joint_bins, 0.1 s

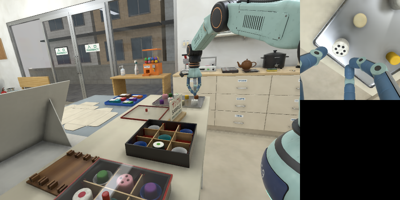R joints 60 61 49 7 67 15, 322 -591 83, 0 1 -100, 21 -98 -1, 29, tips 0 -52 147, 7 3 146, -7 3 146. Torso joints 290. Base. Camera 206 392 320, 38 -88 -27, -92 -38 -7

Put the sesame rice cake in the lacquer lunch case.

128 129 129 128 126 128 49 128 128 128 128 128 128 128 128 128 128 128 128 128
